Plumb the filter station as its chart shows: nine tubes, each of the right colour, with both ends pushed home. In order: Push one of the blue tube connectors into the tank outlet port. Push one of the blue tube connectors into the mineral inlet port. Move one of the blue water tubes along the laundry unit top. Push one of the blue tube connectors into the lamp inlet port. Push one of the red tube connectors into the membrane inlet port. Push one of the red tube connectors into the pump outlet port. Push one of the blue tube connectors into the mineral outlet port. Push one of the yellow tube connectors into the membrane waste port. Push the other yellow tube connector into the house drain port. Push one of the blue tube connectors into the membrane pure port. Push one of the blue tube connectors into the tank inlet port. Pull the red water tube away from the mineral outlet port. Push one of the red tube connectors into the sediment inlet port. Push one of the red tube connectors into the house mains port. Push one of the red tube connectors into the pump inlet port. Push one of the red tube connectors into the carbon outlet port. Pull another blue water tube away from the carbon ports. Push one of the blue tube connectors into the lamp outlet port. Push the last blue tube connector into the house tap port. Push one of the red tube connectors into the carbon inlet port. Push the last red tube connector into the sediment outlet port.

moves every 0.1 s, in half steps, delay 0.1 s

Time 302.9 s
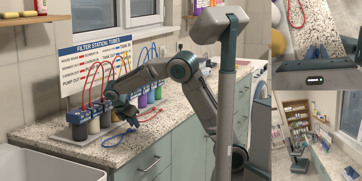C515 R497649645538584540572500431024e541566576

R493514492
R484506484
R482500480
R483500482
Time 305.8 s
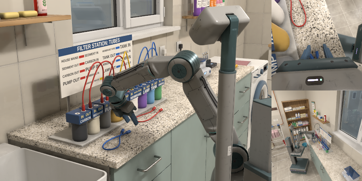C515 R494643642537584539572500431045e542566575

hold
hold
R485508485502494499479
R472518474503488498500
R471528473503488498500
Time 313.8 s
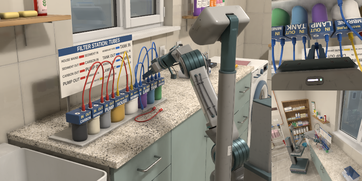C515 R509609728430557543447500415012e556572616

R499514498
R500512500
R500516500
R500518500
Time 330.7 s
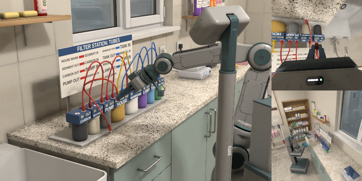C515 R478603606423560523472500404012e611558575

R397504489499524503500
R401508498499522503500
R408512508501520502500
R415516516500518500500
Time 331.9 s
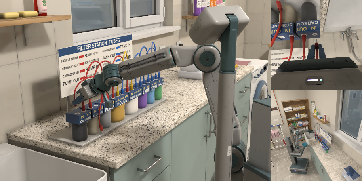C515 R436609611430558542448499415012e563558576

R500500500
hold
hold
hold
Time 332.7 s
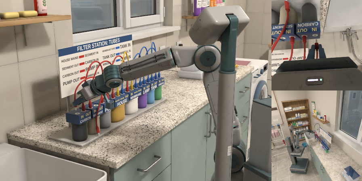C515 R437610611430558543448499415012e563558576

R504510500
R500506500
R500508500
R500512500
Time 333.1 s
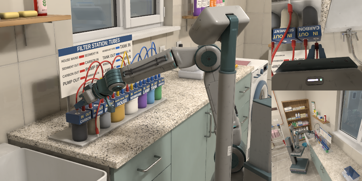C515 R438613611429556543448499415012e564558576

R500516500
R502522499
R500528500
R500526500
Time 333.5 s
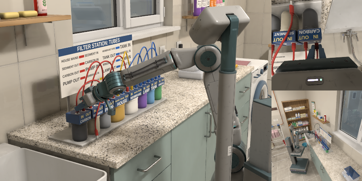C515 R438616611429556543448499415012e563558576

R500528500
hold
R499516498
R499506498
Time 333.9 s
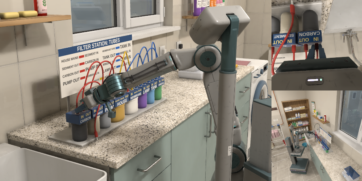C515 R438617611428555543448499415013e563558575

R499498498
R499496498
hold
hold
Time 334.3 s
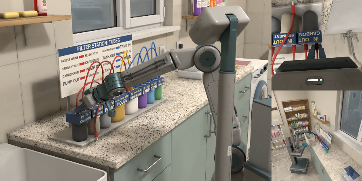C515 R438617611430557543447499415012e563558576

R499496498501498502517
hold
hold
R501500502
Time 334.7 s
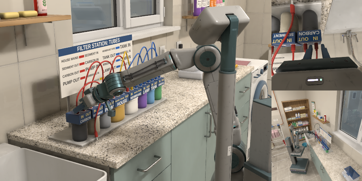C515 R438617611429556543448499414029e563558576

R506500499
R532496484
R562492468
R583494460
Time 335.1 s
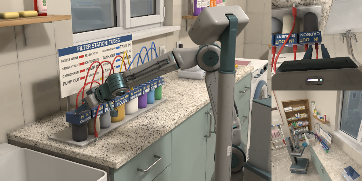C515 R442616609429556543448499415029e565557575

R590506464499502498540
R590526477495502491540
R588542490492500486540
R575556506489500481540
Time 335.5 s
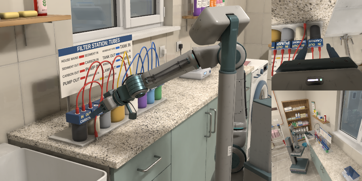C515 R461619602431559542448499415077e582555570

R555560517487500477533
R528552521489500481500
R506540519493500488500
R499524510496500493500
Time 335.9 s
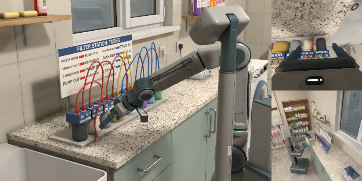C515 R470630605439570537448500415110e586555570

hold
hold
hold
R489524518489500492460
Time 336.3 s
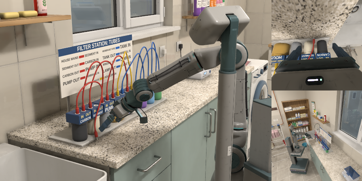C515 R470632606441572536448500415110e584555571

R481546536477500483460
R468556545476500481460
R464550543478498485460
R462540539482498489464
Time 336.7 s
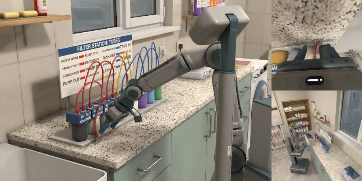C515 R465641613449582525448493415056e574556574

R460530536489500492500e436516520
R465518524495500496500
R470512517
R478508517
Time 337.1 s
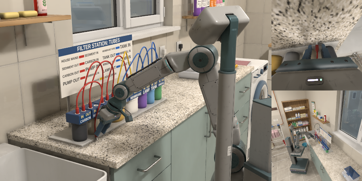C515 R457647619453586518448490415034e560559579

R482506512
R490504506
hold
hold
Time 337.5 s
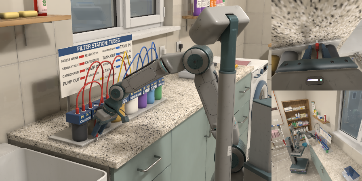C515 R454648621453586518448490415034e556560581

R502498499500500500466
hold
hold
hold
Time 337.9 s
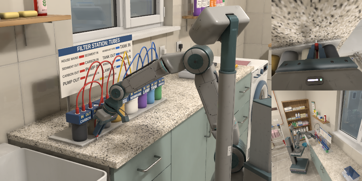C515 R454648621453586518448490415012e556560581

hold
R500500500
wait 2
R518476492
R539448483501500502500
R556422482506500506500
R560414492512502509500
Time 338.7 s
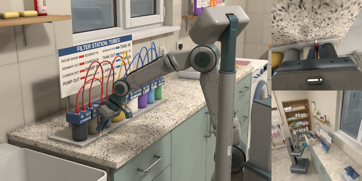C515 R458643620452586519448490415012e561559579

R549402509516502512500
R532396528517502514500
R499404551518502515500
R470418565518500515500
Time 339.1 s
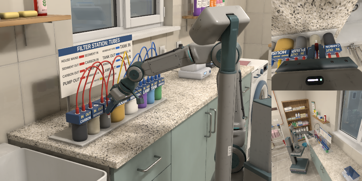C515 R468620622444578529448494415012e579555574

R448446566513500511500
R442470560509502509500
R446488544
R459498530502500503500
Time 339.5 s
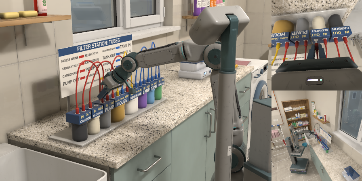C515 R458610635439571536447498415012e573556576

R478502517
hold
hold
hold
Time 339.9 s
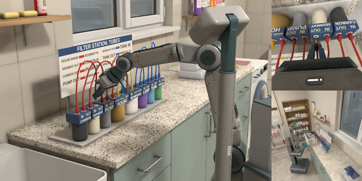C515 R454610638439570536448498415012e567557578

hold
R499508498
R500516496
R501518497
R500514500
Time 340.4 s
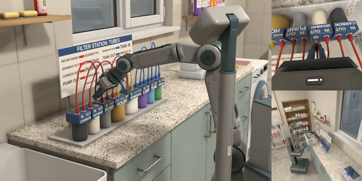C515 R454612638439570536448498415012e567557578

R500514500
R500518500
R502520499
R501526497
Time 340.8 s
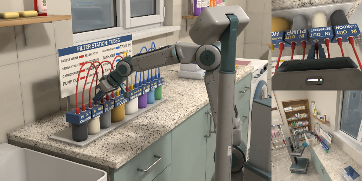C515 R454615638438570536448498415012e567557578

R501524497
R499526498
R499524498
R499516498
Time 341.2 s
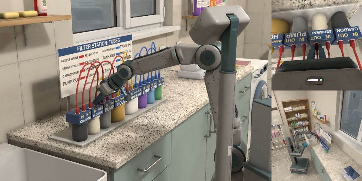C515 R454617638437569537448498415012e567557579

R499506498
R499498498
R501496497
hold
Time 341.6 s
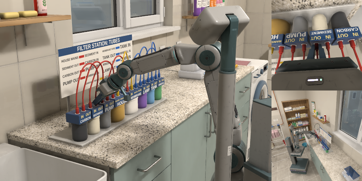C515 R454617638438570536448498415012e567557579

hold
R501496497500498500518
R501498497
hold
